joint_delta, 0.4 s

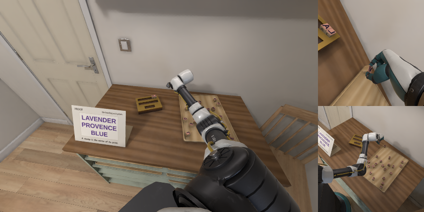R joints 27 46 75 20 -65 8, 517 -635 952, -2 -28 -96, 93 -36 9, 9, tips 15 30 124, 16 63 125, 7 45 63, -10 42 56, -22 41 51. Torso joints 364. Base. Head -40 42. Camera 68 -60 1470, 55 -47 -69, -64 -77 1

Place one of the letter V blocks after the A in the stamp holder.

R574330493297478537491t501515496i502485496m500500500r499501499l500501500 B500500500 E501500
